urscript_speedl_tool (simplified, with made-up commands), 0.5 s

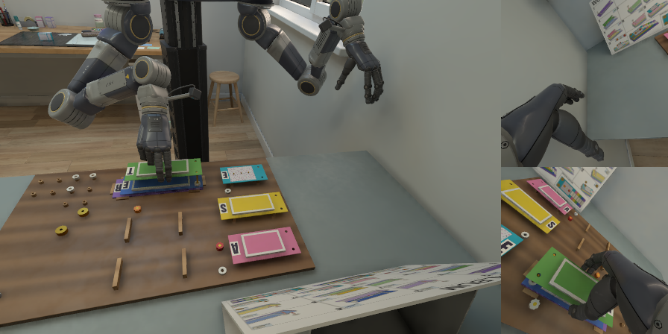R -191 437 533, -4 100 -2, 24 -1 -97, 69, tips 16 4 124, 24 88 125, 6 88 126, -10 41 60, -21 40 55. L 332 278 746, 3 100 -3, -56 4 83, 96, tips 15 12 123, 21 -106 124, 4 -106 125, -13 -107 122, -28 -104 102. Base. Camera 1311, 5 62 79, 100 -8 0

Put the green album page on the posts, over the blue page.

right: speedl(in_tool([0.001, 0.001, 0.005, 0.00, 0.00, 0.00]), a=5)
right: rq_move(110)
right: set_thumb([0.000, 0.000, 0.000])
right: set_index([0.000, 0.000, 0.000])
right: set_middle([0.000, 0.000, 0.000])
right: set_ring([0.000, 0.000, 0.000])
right: set_little([0.000, 0.000, 0.000])
left: speedl(in_tool([0.000, 0.000, 0.000, 0.00, 0.00, 0.00]), a=5)
left: rq_move(0)
left: set_thumb([0.000, 0.000, 0.000])
left: set_index([0.000, 0.000, 0.000])
left: set_middle([0.000, 0.000, 0.000])
left: set_ring([0.000, 0.000, 0.000])
left: set_little([0.000, 0.000, 0.000])
set_base([0.000, 0.000, 0.000])
